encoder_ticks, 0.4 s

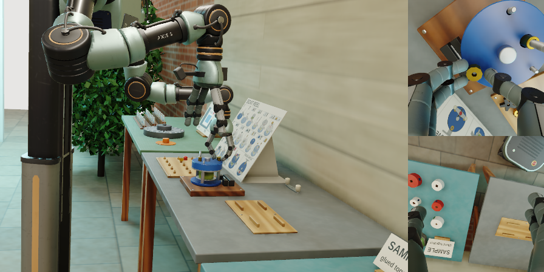R joints 0 54 125 59 -108 -91, 384 -370 349, 3 0 -100, -50 87 -1, 126, tips 0 -75 146, 12 74 147, -12 74 147. L joints 2 13 93 13 -94 -17, 427 316 127, 0 0 -100, -95 31 0, 20, tips 0 19 145, 12 -18 146, -12 -18 147. Torso joints 930. Base. Camera 407 -1477 519, -2 98 -18, 100 4 7
2048,2665,3472,2717,816,1017,126,0,-75,146,12,74,147,-12,74,147,2066,2202,3102,2200,976,1852,20,0,19,145,12,-18,146,-12,-18,147,930,0,0,2048

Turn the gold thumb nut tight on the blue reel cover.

2049,2665,3471,2717,816,1017,126,0,-75,146,12,74,147,-12,74,147,2067,2200,3101,2200,976,2486,20,0,19,145,12,-18,146,-12,-18,147,930,0,0,2048
